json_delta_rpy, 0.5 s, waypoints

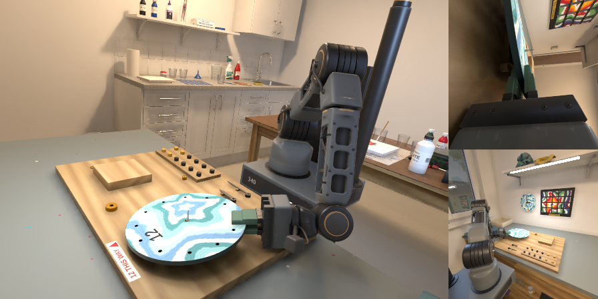R 484 185 66, 74 -65 -14, 10 -10 99, 8. Base. Camera 858 517 393, -64 -69 -33, -75 65 12

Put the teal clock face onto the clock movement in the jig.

{"arm": {"position": {"x": 0.0, "y": 0.1, "z": -0.1}, "rotation": {"roll": -0.1, "pitch": -0.1, "yaw": 0.0}, "grip": 0.63}}
